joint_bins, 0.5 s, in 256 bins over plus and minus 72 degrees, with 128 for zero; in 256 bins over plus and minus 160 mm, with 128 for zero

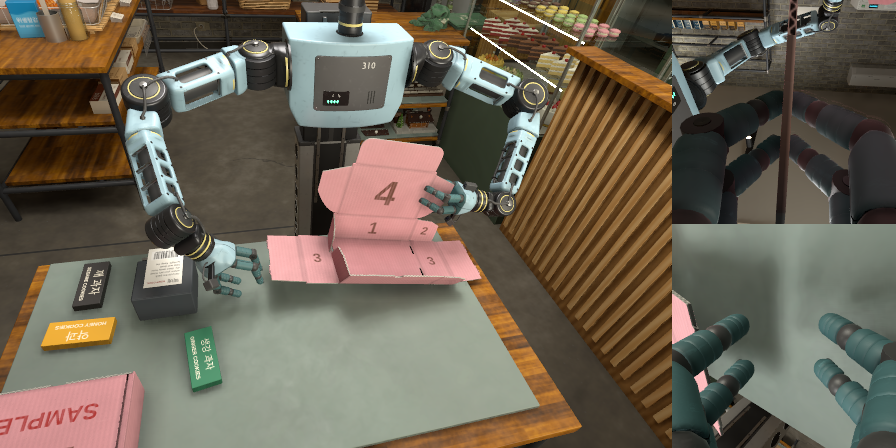R joints 80 68 -102 82 -53 64 -91, 479 -307 68, 0 57 -82, -1 -82 -57, 45, tips 19 -30 131, 19 31 131, -19 30 131, -19 -31 131. L joints 64 69 -106 99 13 72 -47, 368 144 182, -6 -97 22, 100 -6 -1, 0, tips 18 8 129, 19 -4 130, -19 -6 131, -19 6 131. Torso joints 721. Base. Camera 1073 -290 776, -71 21 -67, 22 97 7

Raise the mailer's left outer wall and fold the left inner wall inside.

126 125 128 130 127 123 131 103 128 128 128 128 128 128 128 128 128 128 128 128 128 128 128 128 128 128 128 0 128 128 128 128 128 128 128 128 128 128 128 128 128 128 128 128
